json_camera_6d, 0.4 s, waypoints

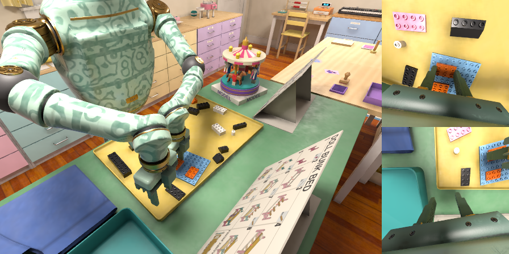R -79 177 555, 2 78 63, 50 -55 67, 47. L -50 124 744, 0 79 62, 50 -54 68, 41. Base. Camera 598, -1 -78 -62
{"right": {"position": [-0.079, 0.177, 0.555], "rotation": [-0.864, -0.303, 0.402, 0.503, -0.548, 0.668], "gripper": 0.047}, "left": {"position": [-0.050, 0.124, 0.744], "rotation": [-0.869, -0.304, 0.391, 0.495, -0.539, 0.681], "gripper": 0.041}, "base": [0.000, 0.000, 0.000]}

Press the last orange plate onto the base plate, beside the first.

{"right": {"position": [-0.079, 0.177, 0.555], "rotation": [-0.865, -0.304, 0.400, 0.502, -0.548, 0.669], "gripper": 0.047}, "left": {"position": [-0.050, 0.127, 0.746], "rotation": [-0.864, -0.309, 0.397, 0.503, -0.537, 0.677], "gripper": 0.031}, "base": [0.000, 0.000, 0.000]}
